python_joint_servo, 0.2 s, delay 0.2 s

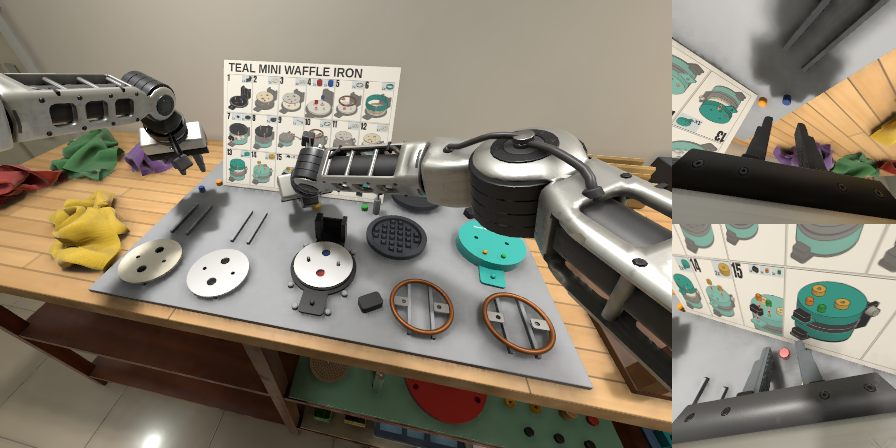R joints 89 -6 -113 52 63 -40 -119, 650 95 33, 66 24 -71, 34 -94 0, 32. L joints 102 34 -120 53 94 -56 42, 674 352 88, 44 16 -88, -34 94 0, 32. Torso joints 399. Base. Head 1 42. Camera 124 1 409, 74 1 -67, 2 -100 0
right.servo_j([1.545, -0.106, -1.965, 0.910, 1.094, -0.703, -2.080])
right.gripper.move(0.032)
left.servo_j([1.780, 0.585, -2.100, 0.930, 1.636, -0.974, 0.739])
left.gripper.move(0.032)
torso.move(0.399)
base.move(0.000, 0.000, 0.000)
head.move(0.018, 0.733)

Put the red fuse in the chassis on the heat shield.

right.servo_j([1.543, -0.108, -1.963, 0.904, 1.097, -0.702, -2.085])
left.servo_j([1.675, 0.543, -2.074, 0.823, 1.633, -0.916, 0.703])
